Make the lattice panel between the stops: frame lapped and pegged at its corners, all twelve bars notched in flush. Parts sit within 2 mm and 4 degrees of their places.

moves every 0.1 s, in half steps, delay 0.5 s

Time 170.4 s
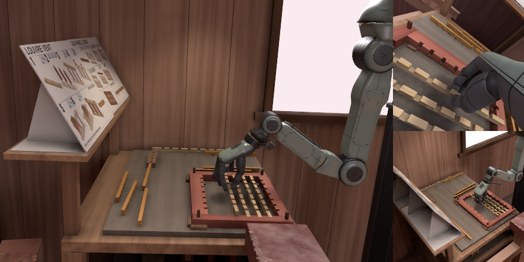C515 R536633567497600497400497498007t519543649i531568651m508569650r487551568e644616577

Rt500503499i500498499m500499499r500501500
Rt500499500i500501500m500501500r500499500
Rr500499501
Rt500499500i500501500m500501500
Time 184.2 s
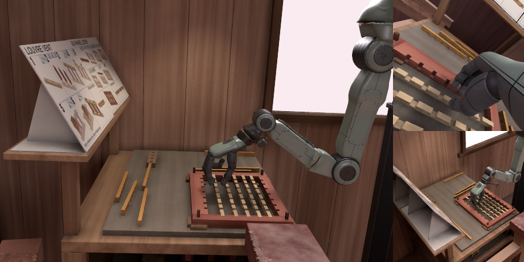C515 R526628566489599497401489499026t519531650i530584652m508568645r487548580e638616577

hold
R495500498t500507501i500498500
R475500488502500499500t500510501i500494501
R450502477506502498500t500512501i500492501
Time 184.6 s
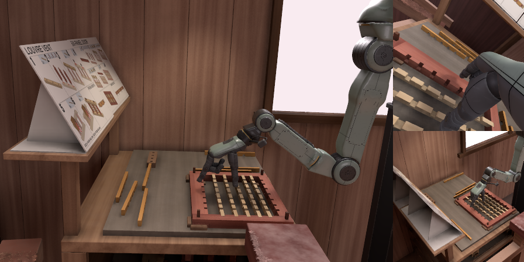C515 R526628566489599497401489499077t520490648i521621650m507552594r487548580e638616577

R427502468508502497500t499511501i499491501
R412502461510502499500t499511500i499490500
R407502458510504499500t500511500i500489500
R407502458510504499500t500511500i500489500
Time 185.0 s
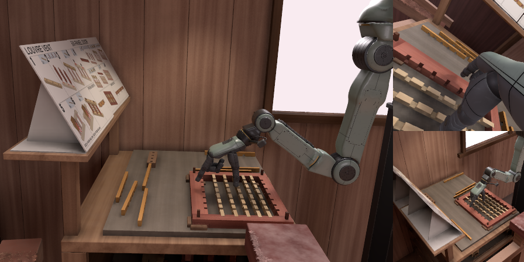C515 R524628565489599498401489499075t520494648i520621649m508553590r487548580e636615576

R407502458510502499500t500511500i500490500
R407502458510502499500t500510500i500490500
R409502458510502499500t500509500i500490500
R411502459510502499500t500509500i500489500
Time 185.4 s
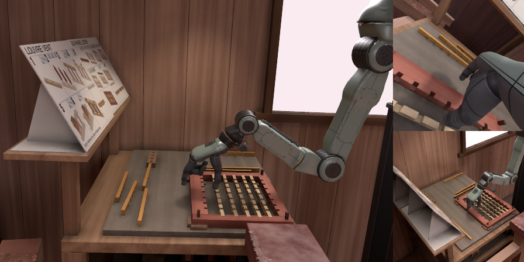C515 R506629557492600505400492500054t519507649i519608650m508553590r487548580e618611572

R417504463509502501500t500509500i500489500
R425506467507502502500t500509500i500489500
R435508472506502500500t500509500i501489500
R450510479504502501500t500499500i500499500
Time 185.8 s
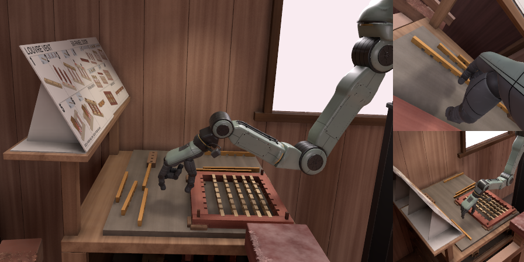C515 R486630548495599513400495501035t519520649i519595650m508553590r487548580e598601564

R470510487t501504499i501495499m500500498r500500499
Rt500501500i500498500m499500500r499500500
Rt500504500i500496500r499500500
R501500502501500502500t500503500i500497500m500500501r500500501
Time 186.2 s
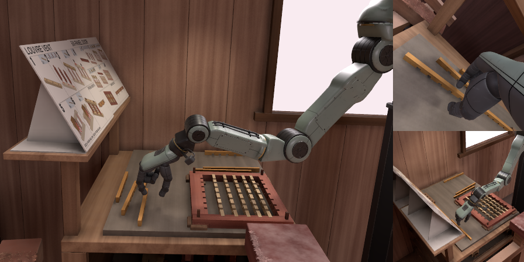C515 R471631541497598519400496503020t519529649i520583650m508553590r487548580e586591559

Rt500502500i500498500r501500500
Rt501505499i501495499m500500498r501500498
Rt500502500i500499500m500500501r501500500
R502500499t500502500i500498500m500499500r499500500
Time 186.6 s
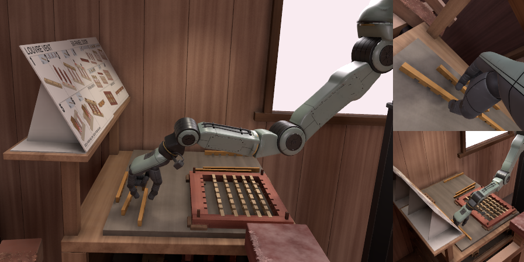C515 R465632539496598520400496503013t519533649i520578650m508552589r486548579e580584556

Rt499499501i499502501m500500501r500500501
hold
Ri500501500
hold
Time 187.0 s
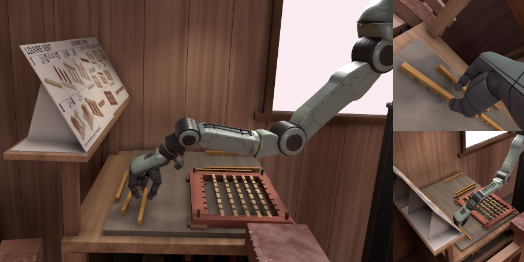C515 R465632539496598521400495503007t520537648i521574649m508552588r487548579e580585556

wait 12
R498514501
R498528501
R500528500
R500522500
R500512500
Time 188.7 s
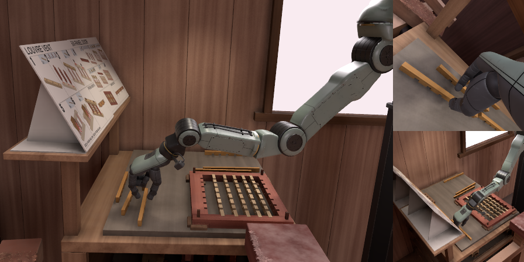C515 R465633539496598521400495503009t519536649i521576650m508552590r487548580e580585556

hold
hold
Rt500504499i500499500
Rt500507499i500496500
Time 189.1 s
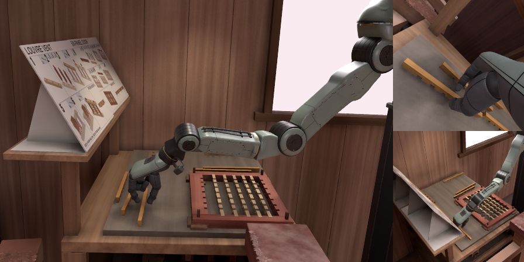C515 R465637539496598521400495503009t519536649i521576650m508552590r487548580e580585556

Rt500506500
Rt500504500i500495500
Rt500503500i500495500
Rt500504500i501495500
Rt500501499i500498499
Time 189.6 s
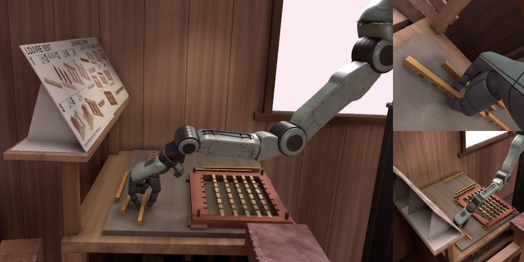C515 R465639539496598521400495503008t519537649i521575650m508552590r487548580e580585556

Rt500502499i500498499m500500498r500500498
R502498499m500500497r500500497
R507478502500494500500t500503499i500497499m500500497
R513460502500488500500m500500497r500500498
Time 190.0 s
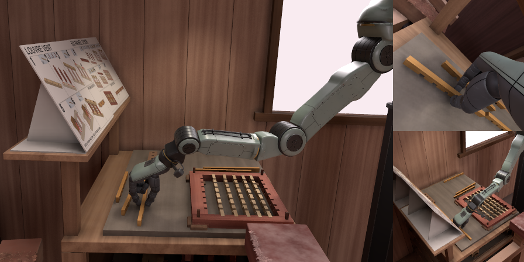C515 R465639539496598521400495503000t519543649i521570651m508552590r487548580e580585556

R527462503500478500500
R540474505499470498500
R542486506499466498500
R542490506500464500500
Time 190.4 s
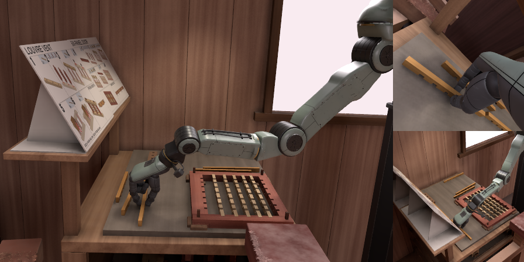C515 R465638539496598521400495503000t519543648i521570650m508553587r487548577e581586556

R544494506500464500500
R544496506499464498500
R542498506499464498500
R542500506499464498500
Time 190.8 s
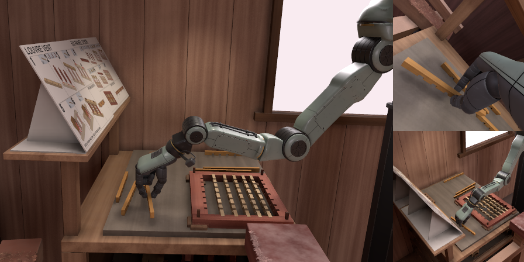C515 R471631540493598520401495488000t519543648i521570650m508553585r487548576e586591559

R543502508499464498500
R542502506499464498500
R542500506499466498500
R542500506499466498500
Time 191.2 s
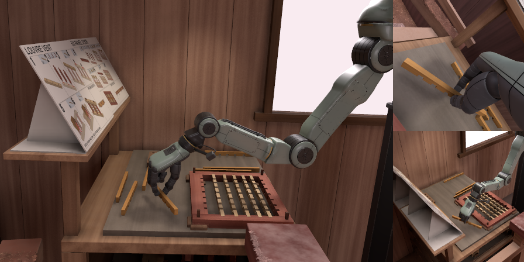C515 R480629541487598517408495461000t519543648i521570650m508553585r487548576e594598565

R542500506499464498500
R542502506499464498500
R543502508499464498500
R543500508499464498500
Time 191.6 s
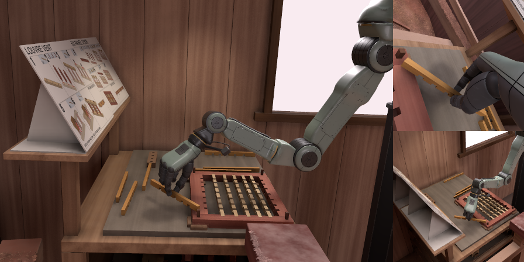C515 R490629542483598513422495437000t519543648i521570650m508553585r487548576e600603570

R543500508499464498500
R547500507499464498500
R551500507501466497500
R558502509501466497500
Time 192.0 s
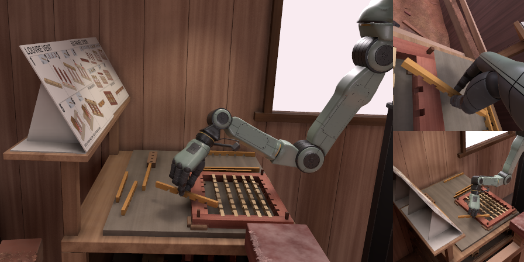C515 R499629544480598508442495419000t519543648i521570650m508553585r487548576e604605573

R572500511499466498500t501503500
R585500513499468498500
R593500512499478498500
R593500512501488497500
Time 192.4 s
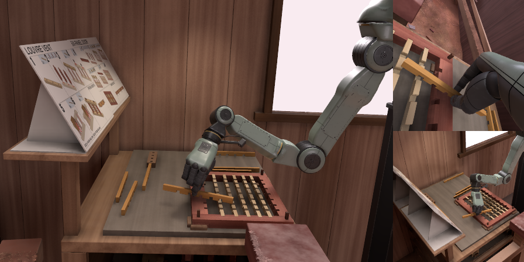C515 R510629545478598502470495405000t519543648i521570650m508553585r487548576e607607576

R575500510
R553502505
R527502503499500496500
hold
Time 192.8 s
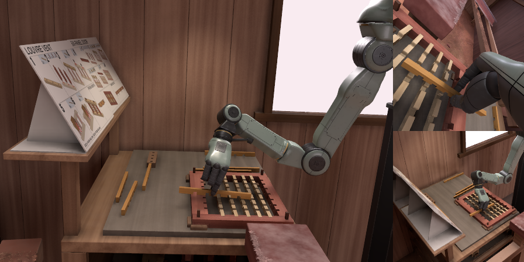C515 R524629547478597497491495401000t519543649i521570650m508553585r487548576e613609578

hold
hold
R500506500505500496500
R500512500511502494500
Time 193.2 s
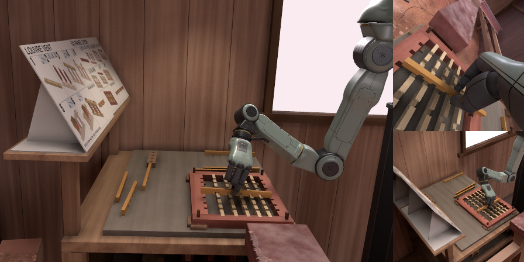C515 R542629549478598496496496400000t520543649i521570650m508553585r487548576e626613578

R497512499507502495500
R497510499
R500510500
R502510499
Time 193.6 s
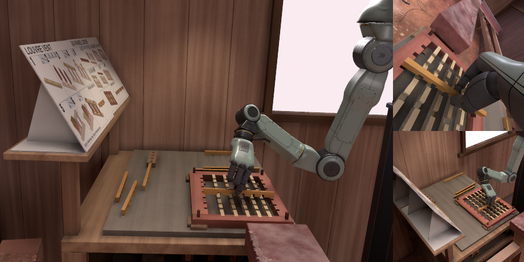C515 R542629550479598496496495400000t520543649i521570650m508553585r487548576e626613579

R500506500
R500502500
hold
hold
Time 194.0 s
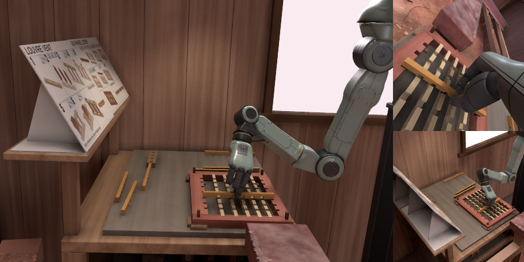C515 R542632550482598501496500400000t520543649i521570650m508553585r487548576e625613578

R502506499501500502500
R502510499501500504500
R500512500
R500512500
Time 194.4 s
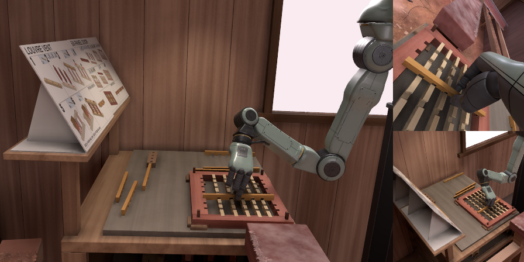C515 R542633550482598501496500400000t520543649i521570650m508553585r487548576e625613578

R500512500
R500510500t500502499i500498500
R500506500t500501500i500499500
Rt500499500i500500499
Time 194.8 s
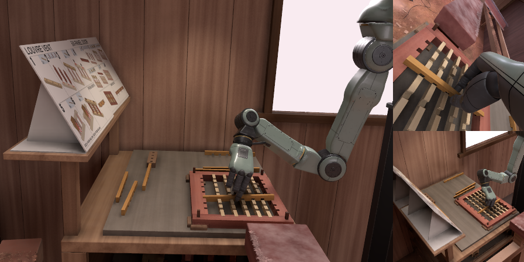C515 R542634550481598501496500400000t520543649i521570650m508553585r487548576e627614578

Ri500501499
Rt500499500i500501500
Rt500499500i500502500
Rt500497500i499503500
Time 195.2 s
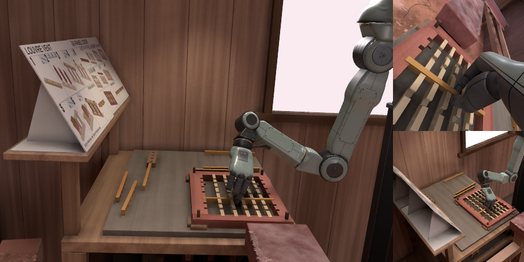C515 R542637550481598501496500400000t520543649i521570650m508553585r487548576e628614578

Rt500496500m500500501r500500501
Rt500497500m500500502r500500502
Rm500500503r500500503
R500494500
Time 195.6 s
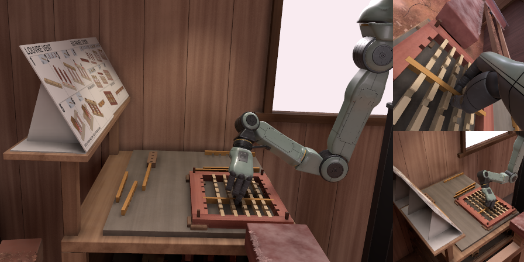C515 R542637550481598501496500400002t519541649i521571650m508553585r487548576e628614578

R500470500m500500502
R492450503500502500500m500500502
R465460510498516501500r500500501
R436484518496528499500
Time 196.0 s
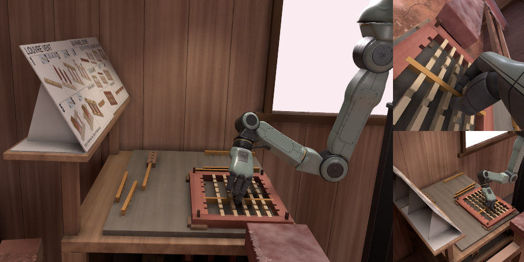C515 R542637550481598501496500400006t519538649i521574650m508553586r487548577e628614578

R421496523494534500500
R419500524494536502500
R419500524495536504500
R421500521497536503500
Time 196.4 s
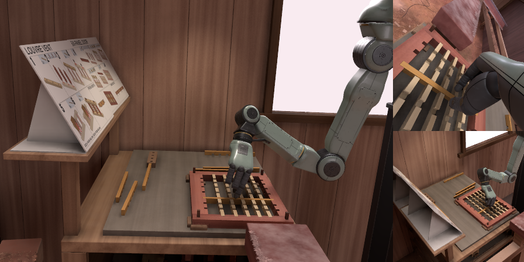C515 R539629551480598502490500400007t519538649i521574650m508552589r487548579e623613578

R421500521497538503500
R419500522496538506500
R419500524496536506500
R421500523498536505500
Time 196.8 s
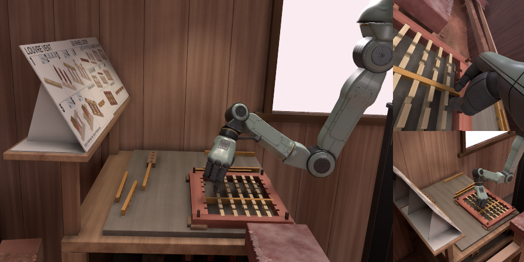C515 R523629555481598502468496405007t519538649i521574650m508552590r487548580e617611579

R421500521498536507500
R421500521498536507500
R421500521498536505500
R421500521498536507500
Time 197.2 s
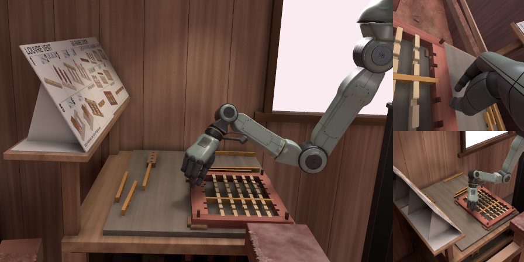C515 R505629560481598504443492418007t519538649i521574650m508552590r487548580e610608580

R419500522498536507500
R421500521498536507500
R421500521498538507500
R421500521499538509500
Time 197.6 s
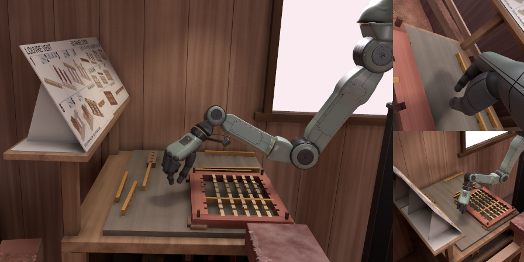C515 R485629565480598508421489440007t519538649i521574650m508552590r487548580e599602579

R421500521501536508500
R420502520500536506500
R428504517500532506500
R436508518502528506500
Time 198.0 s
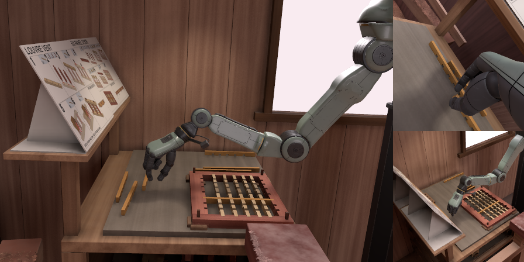C515 R467629570479597512408485465007t519538649i521574650m508552590r487548580e589596578

R450514513502522506500
R467518507502516506500
R482516504501510504500
R494508500
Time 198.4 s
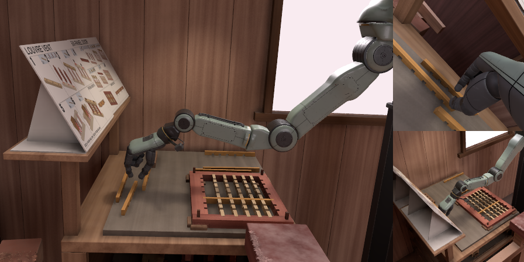C515 R450629575480597516402481490007t519538649i521574650m508552590r487548580e577584575

hold
hold
hold
hold
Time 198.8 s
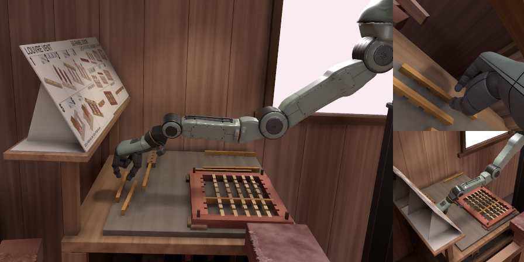C515 R442632577480596519402479502007t519538649i521574650m508552590r487548580e570576574

R500514500
R500528500
R500528500
R501522502
R500512500
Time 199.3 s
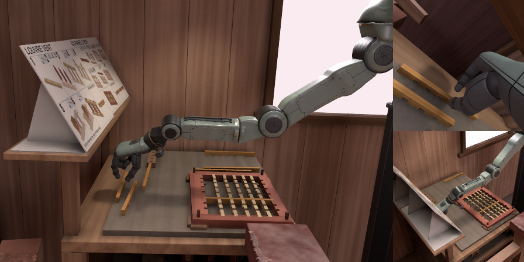C515 R442633577479596520402478503007t519538649i521574650m508552590r487548580e569575573

hold
Rt500505500i500498501
Rt501506500i501496501
Rt501507500i501495500
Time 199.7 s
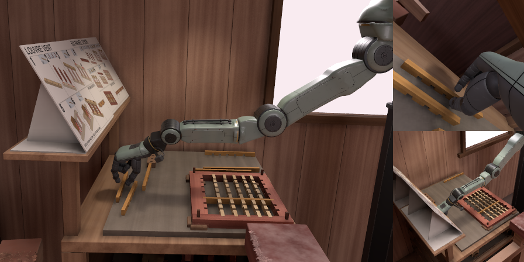C515 R442638577479596520402478503007t519538649i521574650m508552590r487548580e568574573

Rt501507499i501493499
Rt500502499i500496499
Rt500503499i500496499m500500498r500500499
R503488501m500500497r500500497
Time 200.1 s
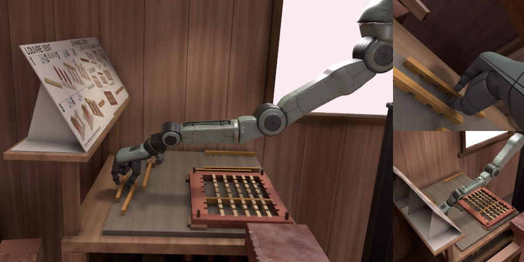C515 R442638577479596520402478503006t519538649i521574650m508552590r487548580e568573573

R504462501500498500500t501504499m500500497
R516454498500492500500m500500497r500500497
R534468494500484500500
R549486494500480500500
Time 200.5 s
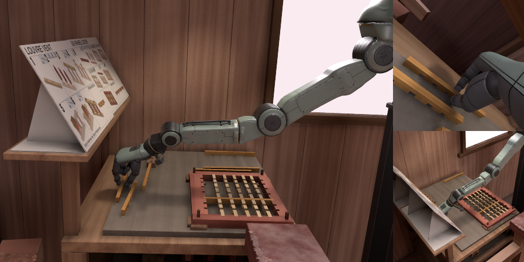C515 R442639577479596520402478503000t519543649i521570651m508552590r487548580e568573573

R556492491500476500500
R568496489499468498500
R579498489499464498500
R581498489500464500500
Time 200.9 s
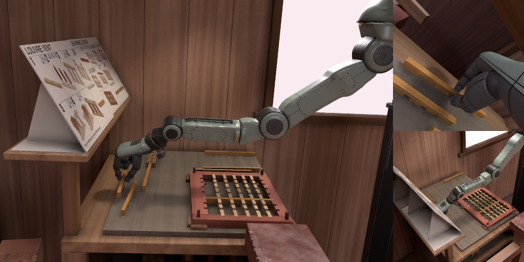C515 R443632577478596519402478500000t519543649i521569651m508553586r487548577e571578574

R580500487499464498500
R580502487499464498500
R580502487499464498500
R581502489499464498500
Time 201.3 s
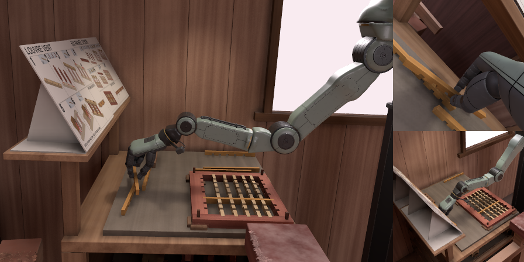C515 R458630575475596514405478478000t519543649i521569651m508553585r487548576e587594578

R579500489499462498500
R579500489499462496500
R579502489499464496500
R578502487499464498500
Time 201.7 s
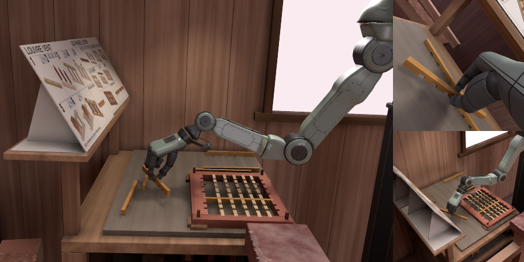C515 R476629572471595507414478453000t519543649i521569651m508553585r487548576e600603581

R578500487499464498500
R578500487499464496500
R579502489499464496500
R579502489499462498500
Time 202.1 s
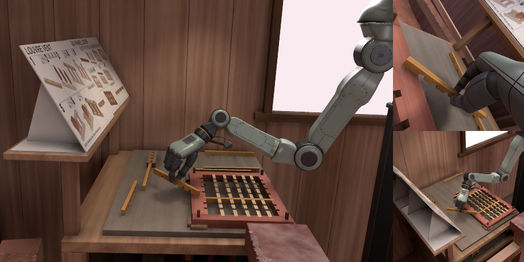C515 R493629569470595499431478432000t519543649i521569651m508553585r487548576e610608583

R578502487499462498500
R578500487499464496500
R576500488499464496500
R571500490499466498500t500503499
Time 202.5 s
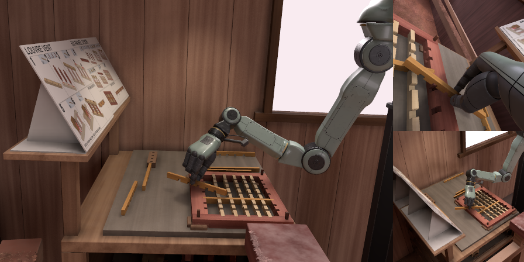C515 R511629566472596491451478415000t519543649i521569651m508553585r487548576e617611584

R561502492501472497500
R546502492501478497500
R528502495499486498500
R511500496
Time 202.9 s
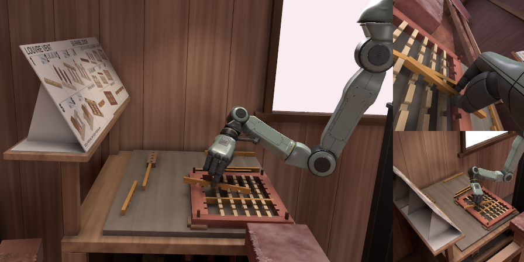C515 R526629564475596485473478406000t519543649i521569651m508553585r487548576e622612584

R502500499
hold
R500500500499498498500
R500500500
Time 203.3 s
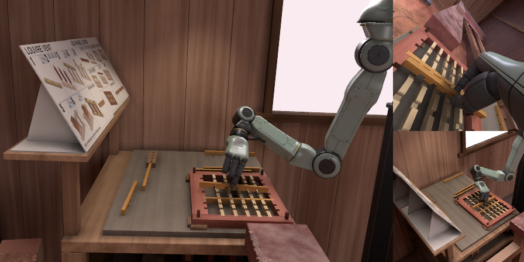C515 R540629562478596480494479403000t519542649i521569651m508553585r487548576e626613584

hold
R500502500501500497500
R500508500504498494500
R500512500507496495500
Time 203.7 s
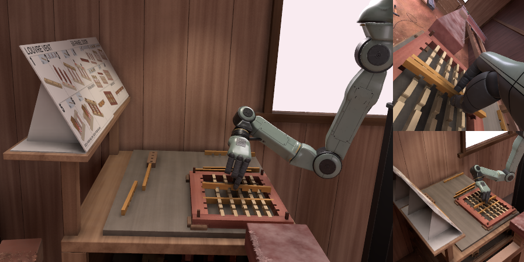C515 R542629561479596479496478403000t519542649i521569651m508553585r487548576e626613584

R500510500
R500510500
R500510500
R500508500
